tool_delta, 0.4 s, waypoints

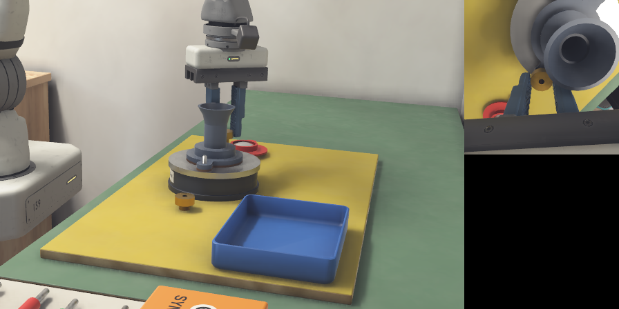R -1 240 1006, 1 100 0, -92 1 -39, 25. Camera 325, 1 27 96, 100 -4 0

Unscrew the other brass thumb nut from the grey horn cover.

R501499500500501527515
